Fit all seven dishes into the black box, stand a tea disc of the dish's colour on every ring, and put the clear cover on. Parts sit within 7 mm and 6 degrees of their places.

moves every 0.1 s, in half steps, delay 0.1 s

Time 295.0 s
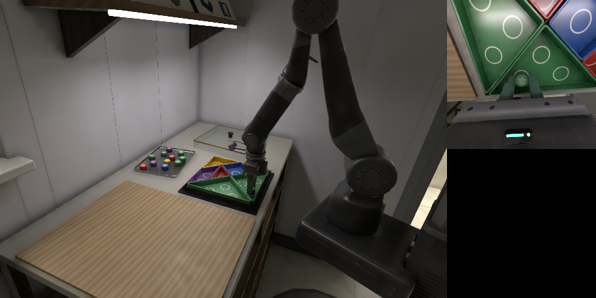C525 R533631444500600500538500593029e554485419

hold
hold
hold
hold
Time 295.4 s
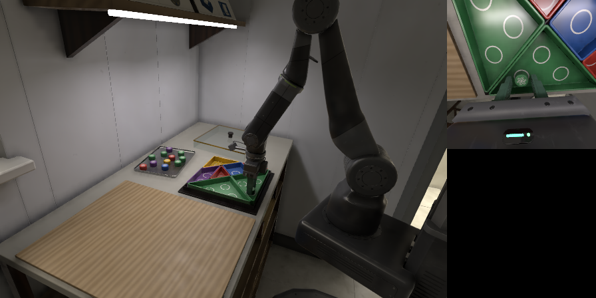C525 R533631444500600500537500593042e554485419

hold
R502486499
R501460502
R486442515
R461438541
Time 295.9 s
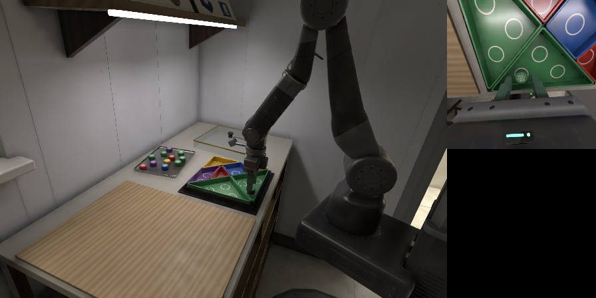C525 R531623445500600500537500593042e561482417

R436452565
R421474578
R417492584
R416498587
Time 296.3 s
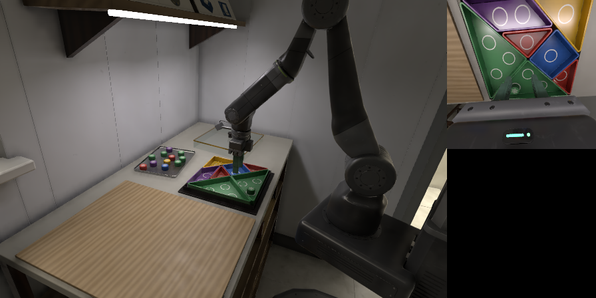C525 R515616461500600499537501593042e557485424

R416500587
R417500584
R417500584
R417500584
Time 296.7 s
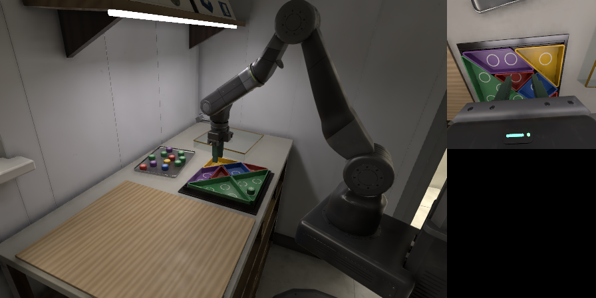C525 R496617480501600499537501593042e545495434

R417498584
R415498585
R415500585
R417500584
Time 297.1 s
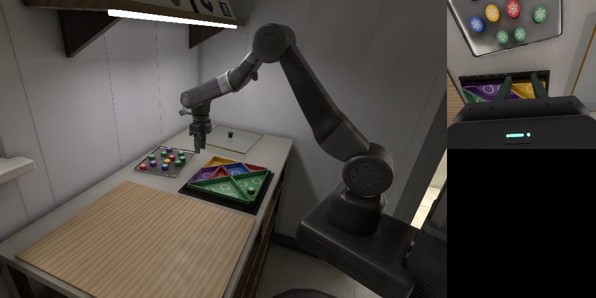C525 R477617498501600499537501593042e534510444

R419504583
R420512581
R436526565
R463536538
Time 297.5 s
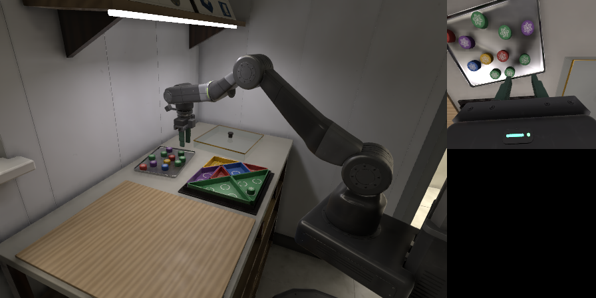C525 R460620515501600499537501593042e523532454

R484532516
R495520504
R500510500
R500504500
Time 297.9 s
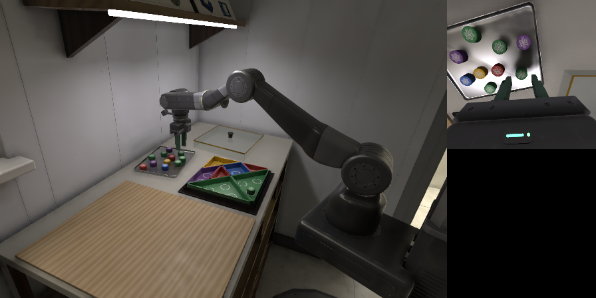C525 R457626517500600499537500593042e521538456

R502502499
hold
hold
hold
R502512499
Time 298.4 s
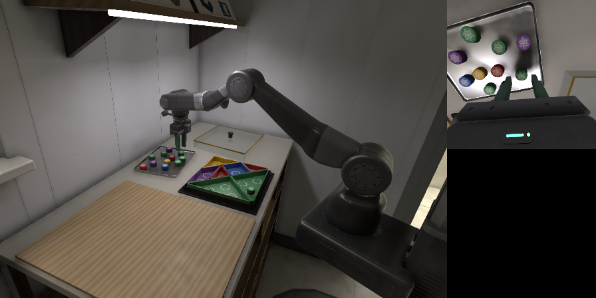C525 R457626517500600500537500593042e521538456

R504526499
R504530499
R502524499
R502512499
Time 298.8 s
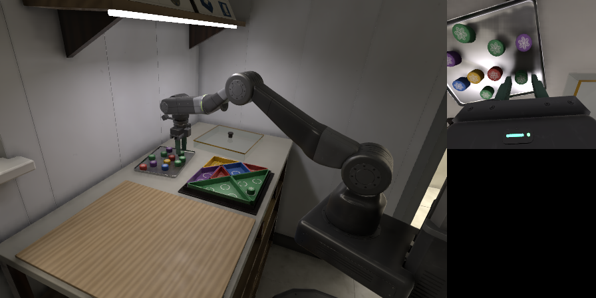C525 R458632517500600499537500593042e520541457

R502502499
hold
hold
R502498499500502500483
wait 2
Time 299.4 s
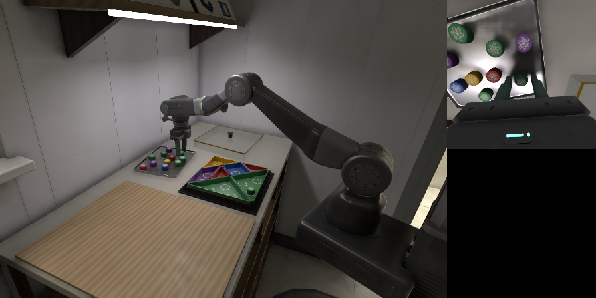C525 R458633517500600500538500593042e520541457

hold
hold
hold
R502484499
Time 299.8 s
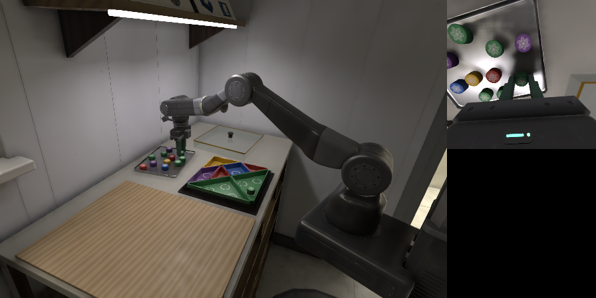C525 R458633517500600500538500593029e520541457

R504460499
R516438490
R536424477
R561430462
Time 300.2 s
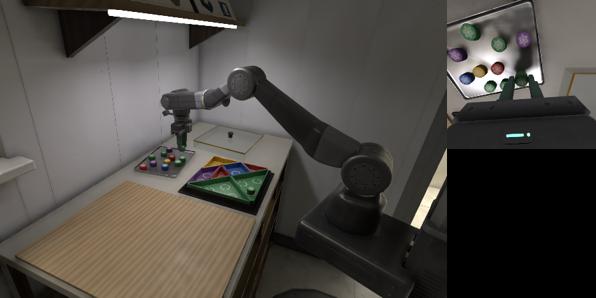C525 R461621515500600500538500593029e524530454

R585456447
R597480439
R600492435
R600498435
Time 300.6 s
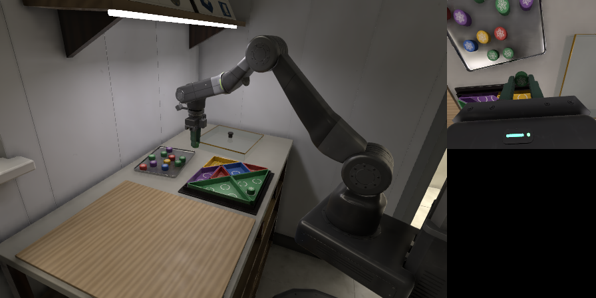C525 R481615503500600500538500593029e537508446

R602500435
R602500435
R600498435
R600498435
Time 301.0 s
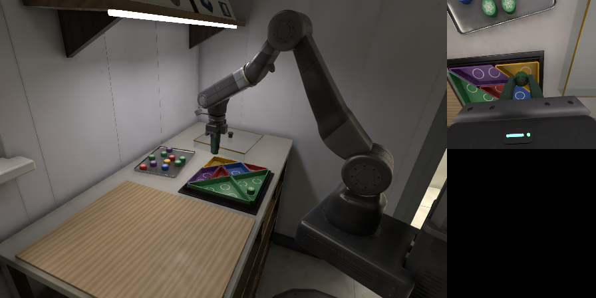C525 R503615489500600500538500593029e549494438

R600498433
R600500433
R600500435
R599504438
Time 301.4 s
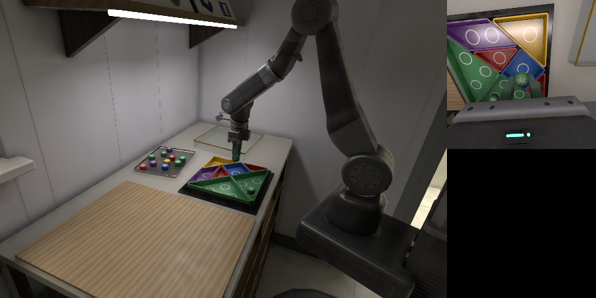C525 R525615475500600500538500593029e562484430

R593514440
R574528451
R543542472
R517548488
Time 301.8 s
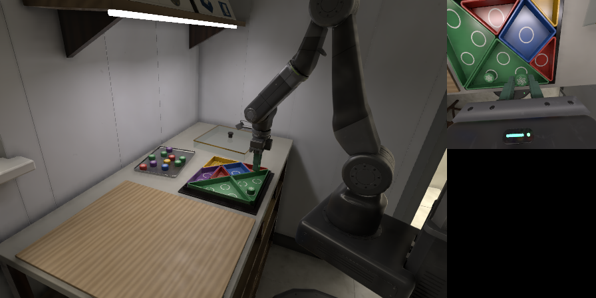C525 R541621465500600500538500593029e566482428

R503546497
R500538500
R502526499
R502514499
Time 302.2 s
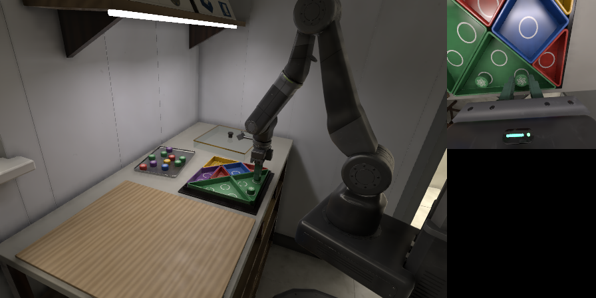C525 R541630465500600499538500593029e559486433

hold
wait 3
R501500497
R499500498
R499500498
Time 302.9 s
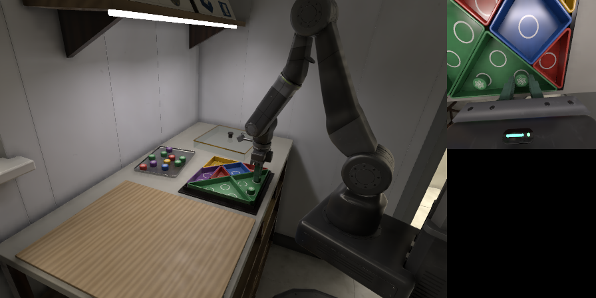C525 R541631465500600500538500593029e558487433

hold
hold
R502500499500500500511
hold
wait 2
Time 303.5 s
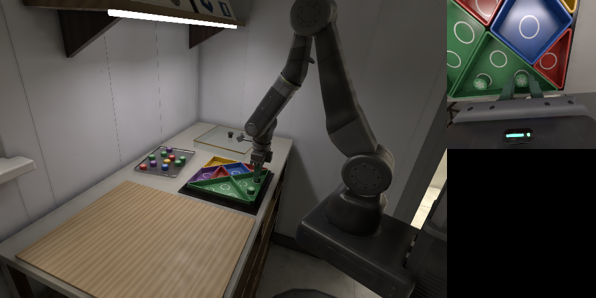C525 R541631465500600500538500593032e558487433

hold
hold
R500484500
R500462500
R483444506501492502500
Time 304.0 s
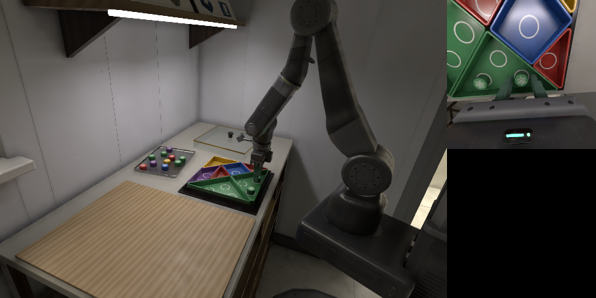C525 R541629465500600499538500593040e561485431

R451438517501484502500
R421450528500476500500
R400472535499470498500
R390490538500468500500
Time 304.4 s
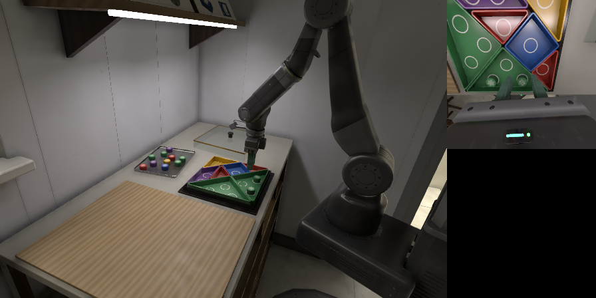C525 R531618468500600500527500596040e563483428

R390498538500468500500
R390500538501468502500
R390500538501468502500
R392498538501468502500
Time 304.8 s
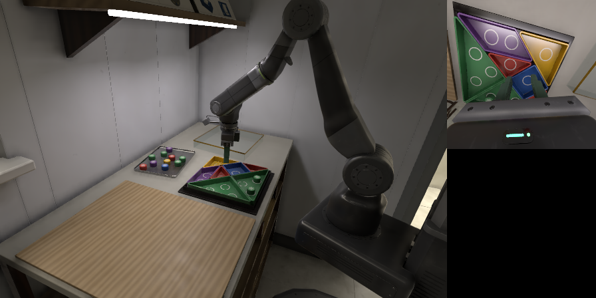C525 R503617477500600500500500600040e548493433

R392498538501468502500
R390500538501468502500
R391500540500468500500
R395506539500468500500
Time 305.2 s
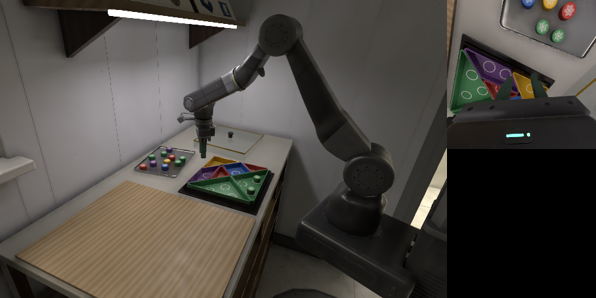C525 R479617486500600499475501597040e534506438

R398516536501470502500
R421526528501478502500
R453534516501488502500
R481532507
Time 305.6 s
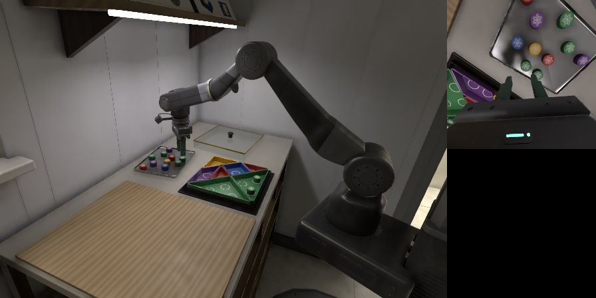C525 R459621492501600499457501590040e523521442

R496522501
R503510501
R503504501
hold
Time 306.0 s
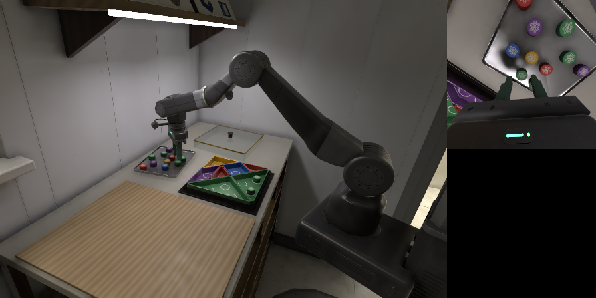C525 R457626493500600500456501590040e522523443

R502500499
hold
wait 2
R502512499
R502526499
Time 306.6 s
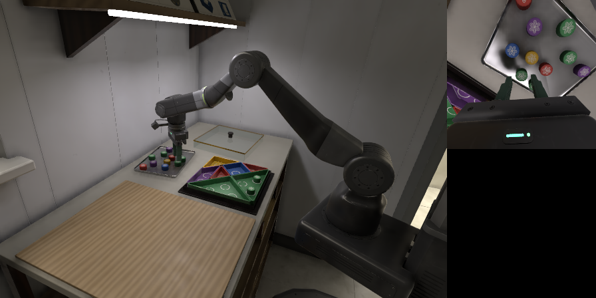C525 R457627493500600500456500590040e521524443

R502530499
R504522499
R504512499
hold
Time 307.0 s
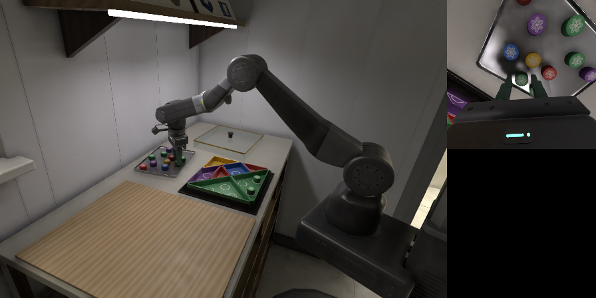C525 R457633493500600500456501590040e520526443

hold
hold
R502498499500500500485
hold
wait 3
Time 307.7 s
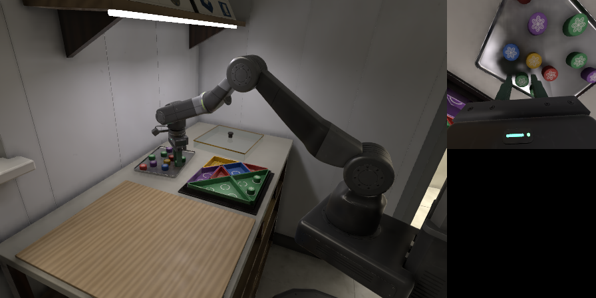C525 R457633493500600500456500590030e520526443

hold
R503484501
R503458501
R516434492
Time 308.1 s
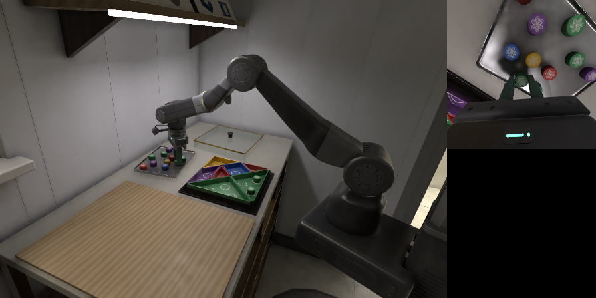C525 R457631493500600500456501590029e520526443

R543420479
R572432464
R594460453
R604484447
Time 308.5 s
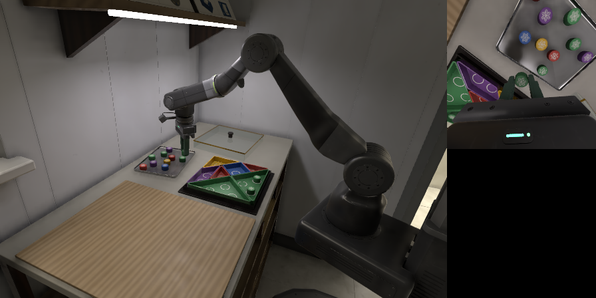C525 R468616487500600500456500590029e529511439

R610494445
R612498444
R611498442
R609498443
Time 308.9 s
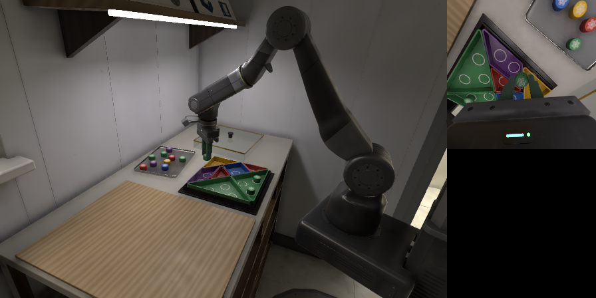C525 R495615474500600500456500590029e546493430

R610498445
R608504445
R604512447
R584526456
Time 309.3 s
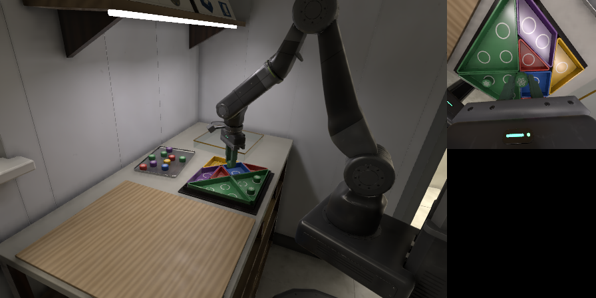C525 R519617462500600500456500590029e559484424

R552540473
R525548487
R509548495
R502540499
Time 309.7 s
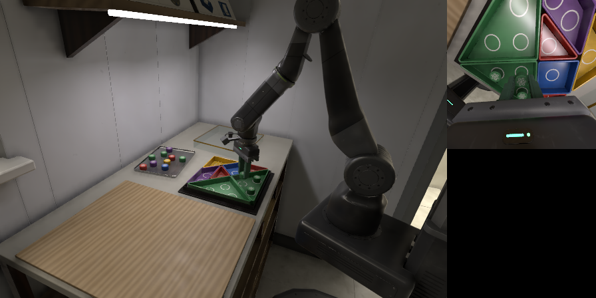C525 R526626459500600500456501590029e555486426

R500528500
R502516499
R502506499
hold
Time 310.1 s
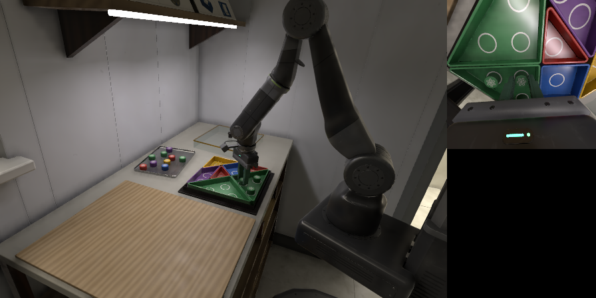C525 R526631459500600500456500590029e551489428

hold
R502498499500500500513
hold
hold
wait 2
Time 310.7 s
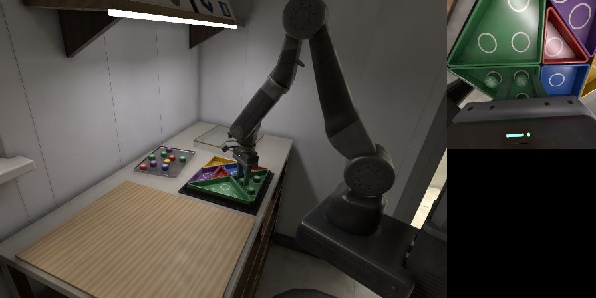C525 R526631459500600500456501590042e551489428

hold
R500486500
R500460500
R483442512
R454438533
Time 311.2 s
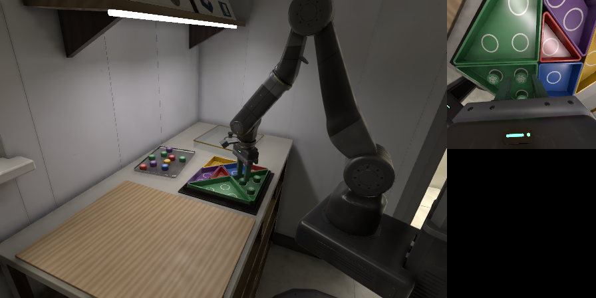C525 R524623460500600500456500590042e557485425

R427450553
R410474563
R403492568
R402498570
